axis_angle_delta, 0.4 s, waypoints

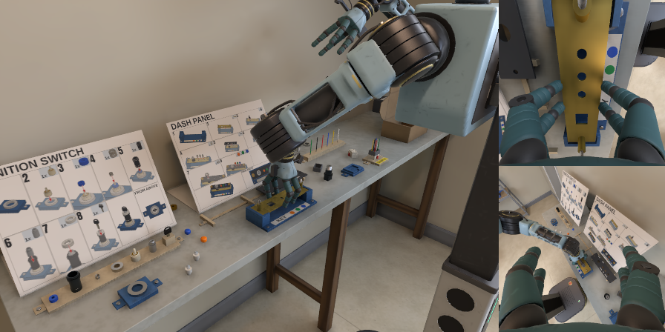R 438 -82 1311, 28 70 -66, 84 -51 -18, 112, tips 19 -66 131, 19 66 131, -19 66 131, -19 -66 131. L 432 102 865, -1 3 -100, -100 1 1, 50, tips 19 33 131, 19 -34 131, -19 -33 131, -19 33 131. Base. Camera -205 855 1454, 65 -62 -44, -69 -72 1

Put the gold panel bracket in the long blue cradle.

right position: 0.0 0.0 0.0
left position: -0.3 0.0 0.0; rotation: 0.64 0.77 -0.01 0.2; gripper: 3.6; thumb: 0.0 -1.2 -0.2; index: 0.0 1.8 -0.4; middle: 0.0 1.9 -0.4; ring: 0.0 -1.8 -0.4
base: 0.0 -0.1 0.0
